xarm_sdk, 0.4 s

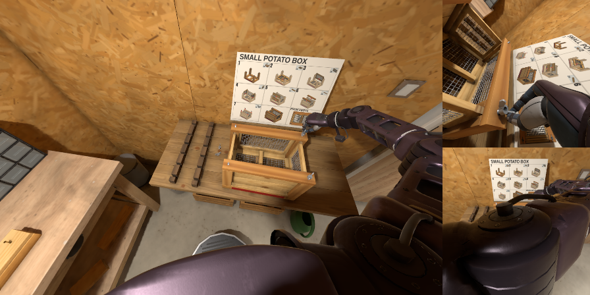R 498 -490 244, 24 -8 -97, 71 69 12, 0, tips 14 32 104, 14 43 105, 5 38 53, -9 36 47, -18 35 42. Base. Head -11 54. Camera 122 -19 752, 57 -11 -81, -20 -98 0
arm.set_servo_cartesian([498.5, -489.5, 243.6, 172.7, 12.9, 132.6])
arm.set_gripper_position(0)
arm.move_thumb(13.7, 32.3, 104.0)
arm.move_index(14.0, 43.4, 105.4)
arm.move_middle(5.0, 38.0, 52.6)
arm.move_ring(-8.6, 36.4, 47.2)
arm.move_little(-18.2, 35.0, 42.4)
base.move(0.0, 0.0, 0.0)
head.move(-11.4, 54.4)

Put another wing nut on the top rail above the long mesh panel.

arm.set_servo_cartesian([499.3, -489.4, 241.8, 172.7, 12.9, 132.5])
arm.set_gripper_position(2)
arm.move_thumb(15.9, 43.3, 99.9)
arm.move_index(16.0, 31.5, 100.6)
arm.move_middle(5.0, 38.0, 52.4)
arm.move_ring(-8.8, 35.8, 47.0)
arm.move_little(-17.9, 35.0, 42.3)
base.move(-0.1, -0.1, 0.0)
